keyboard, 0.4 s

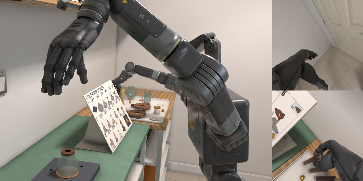R -121 467 1756, -4 100 0, -99 -4 -12, 13, tips 15 32 124, 24 60 126, 6 61 125, -10 41 66, -21 39 59. L -138 130 582, 0 100 0, 44 0 90, 96, tips 15 12 123, 21 -106 124, 4 -106 125, -13 -107 122, -28 -104 102. Base. Camera 597, 1 23 97, 100 -6 0

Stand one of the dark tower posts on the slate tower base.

R> r3 w1 x13 thumb 1 4 -2 index 0 -1 -2 middle 0 -3 -2 ring 0 0 -4 little 1 1 -3
